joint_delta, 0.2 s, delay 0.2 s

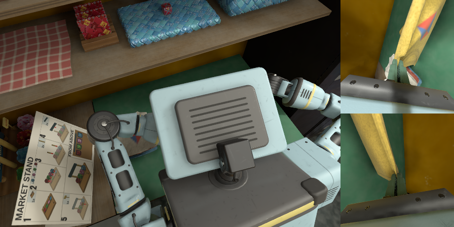R joints 98 78 -67 125 53 -53 -46, 558 -334 163, 77 16 -62, 60 15 78, 3. L joints 139 11 -107 125 -123 100 38, 476 42 163, 76 18 -63, -61 -14 -78, 4. Torso joints 369. Base. Camera 28 174 980, 50 -15 -86, -35 -94 -4

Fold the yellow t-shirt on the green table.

R474540481536511497500497 L472475496521528497551499 T499 B500500500
